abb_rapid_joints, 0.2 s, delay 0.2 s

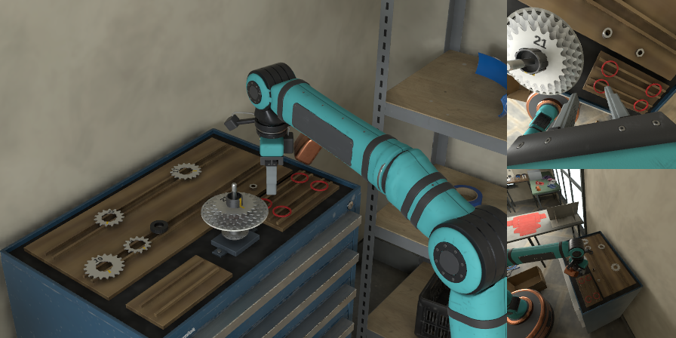R joints 39 8 79 0 93 126, 588 -429 109, 0 1 -100, 26 -97 -1, 48. Camera 216 1048 1073, 23 -82 -52, -96 -26 -1
MoveAbsJ [39.3,8.4,78.5,0.4,93.1,126.0], vmax, fine, tool0;
g_MoveTo 48.2;

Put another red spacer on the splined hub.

MoveAbsJ [41.8,8.1,84.6,0.0,87.1,123.4], vmax, fine, tool0;
